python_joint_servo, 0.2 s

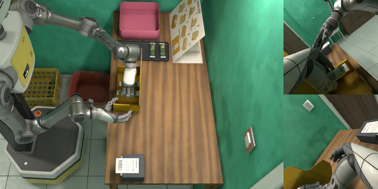R joints -2 1 -21 125 -8 -53 101, 592 -106 992, 60 77 -22, 72 -64 -26, 79, tips 11 3 134, 25 98 136, 7 98 136, -12 99 131. L joints 40 29 -37 100 79 -70 -38, 603 19 915, 0 -21 -98, -1 98 -21, 26, tips 15 -28 134, 25 -70 135, 6 -70 135, -12 -70 131. Torso joints 784. Base. Camera 668 -899 2418, 1 52 -85, 100 4 4
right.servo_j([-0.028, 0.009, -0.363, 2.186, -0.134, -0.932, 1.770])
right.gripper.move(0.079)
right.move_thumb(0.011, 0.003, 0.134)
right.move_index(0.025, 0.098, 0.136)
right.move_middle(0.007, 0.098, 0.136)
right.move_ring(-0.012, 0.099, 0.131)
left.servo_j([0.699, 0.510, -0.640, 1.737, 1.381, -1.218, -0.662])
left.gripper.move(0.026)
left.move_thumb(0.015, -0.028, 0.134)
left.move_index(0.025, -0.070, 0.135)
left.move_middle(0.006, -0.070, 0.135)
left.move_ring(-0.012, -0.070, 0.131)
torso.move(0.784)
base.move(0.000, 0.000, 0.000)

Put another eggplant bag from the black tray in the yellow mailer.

right.servo_j([-0.028, 0.011, -0.363, 2.186, -0.132, -0.931, 1.770])
right.move_index(0.025, 0.099, 0.136)
left.servo_j([0.696, 0.512, -0.639, 1.740, 1.380, -1.215, -0.666])
left.gripper.move(0.011)
left.move_thumb(0.013, -0.037, 0.132)
left.move_index(0.024, -0.064, 0.133)
left.move_middle(0.006, -0.069, 0.134)
left.move_ring(-0.011, -0.068, 0.131)
